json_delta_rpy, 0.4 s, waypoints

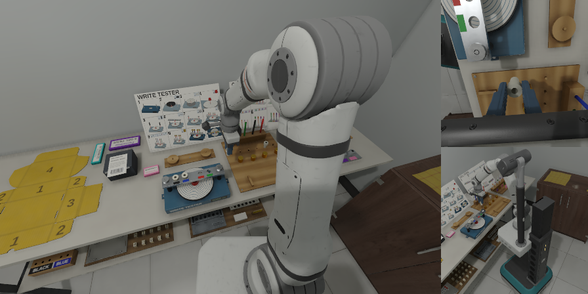R 482 114 1008, 0 -1 -100, 96 27 0, 22. Base. Camera 3 150 1544, 68 0 -74, 0 -100 0

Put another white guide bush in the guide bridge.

{"arm": {"position": {"x": -85.2, "y": 101.4, "z": 17.5}, "rotation": {"roll": 0.3, "pitch": 0.3, "yaw": 0.0}, "grip": 0.15}, "base": {"forward": -0.3, "left": 0.0, "turn_left": 0.0}}
